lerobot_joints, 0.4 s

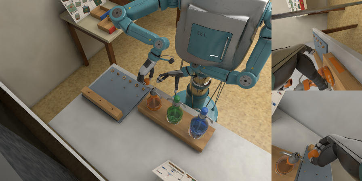R joints 77 52 -97 135 32 -98 111, 393 -225 1023, 3 -2 -100, 90 -44 3, 24, tips 16 27 124, 24 66 125, 6 65 125. L joints 28 6 -101 92 -36 -46 8, 268 -156 852, 80 -15 -57, 19 98 0, 96, tips 16 19 119, 21 -113 121, 4 -113 122. Torso joints 420. Base. Camera 970 132 1896, -46 -35 -82, -50 86 -9
{"right_j1.pos": 76.7, "right_j2.pos": 51.9, "right_j3.pos": -97.4, "right_j4.pos": 135.1, "right_j5.pos": 32.4, "right_j6.pos": -98.2, "right_j7.pos": 110.8, "right_grip.pos": 25, "right_thumb_x.pos": 15.6, "right_thumb_y.pos": 26.6, "right_thumb_z.pos": 124.3, "right_index_x.pos": 23.6, "right_index_y.pos": 66.4, "right_index_z.pos": 125.0, "right_middle_x.pos": 6.0, "right_middle_y.pos": 64.7, "right_middle_z.pos": 125.4, "left_j1.pos": 28.5, "left_j2.pos": 6.3, "left_j3.pos": -100.7, "left_j4.pos": 91.6, "left_j5.pos": -36.0, "left_j6.pos": -45.8, "left_j7.pos": 7.5, "left_grip.pos": 100, "left_thumb_x.pos": 15.5, "left_thumb_y.pos": 19.1, "left_thumb_z.pos": 119.3, "left_index_x.pos": 20.9, "left_index_y.pos": -112.7, "left_index_z.pos": 121.3, "left_middle_x.pos": 3.7, "left_middle_y.pos": -113.1, "left_middle_z.pos": 121.6, "t1.pos": 420.3, "forward.pos": 0.0, "left.pos": 0.0, "turn_left.pos": 0.0}

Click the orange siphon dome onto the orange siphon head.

{"right_j1.pos": 78.4, "right_j2.pos": 42.7, "right_j3.pos": -96.3, "right_j4.pos": 133.7, "right_j5.pos": 36.1, "right_j6.pos": -103.2, "right_j7.pos": 113.2, "right_grip.pos": 10, "right_thumb_x.pos": 17.2, "right_thumb_y.pos": 41.9, "right_thumb_z.pos": 120.3, "right_index_x.pos": 22.7, "right_index_y.pos": 60.0, "right_index_z.pos": 123.2, "right_middle_x.pos": 5.8, "right_middle_y.pos": 57.0, "right_middle_z.pos": 122.6, "left_j1.pos": 28.5, "left_j2.pos": 6.3, "left_j3.pos": -100.7, "left_j4.pos": 91.7, "left_j5.pos": -35.9, "left_j6.pos": -45.8, "left_j7.pos": 7.5, "left_grip.pos": 100, "left_thumb_x.pos": 15.4, "left_thumb_y.pos": 19.1, "left_thumb_z.pos": 119.3, "left_index_x.pos": 21.3, "left_index_y.pos": -116.0, "left_index_z.pos": 119.2, "left_middle_x.pos": 3.8, "left_middle_y.pos": -113.4, "left_middle_z.pos": 121.7, "t1.pos": 420.0, "forward.pos": -0.2, "left.pos": -0.2, "turn_left.pos": 0.0}
